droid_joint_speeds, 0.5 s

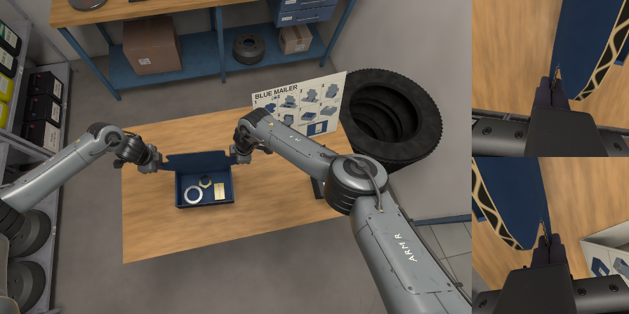R joints 65 -2 -99 48 -60 -12 36, 527 27 187, 7 11 -99, 98 19 9, 6. L joints 38 51 -61 85 -64 -26 30, 460 334 187, 10 -7 -99, -97 -22 -9, 6. Torso joints 749. Base. Camera 216 6 997, 36 4 -93, 11 -99 0

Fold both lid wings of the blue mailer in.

[-0.22, 0.17, 0.34, 0.35, -0.06, -0.51, 1.11, 1.00, -0.24, 0.03, 0.16, 0.25, 0.07, -0.23, 1.20, 1.00, 0.000, 0.000, 0.000, 0.000]
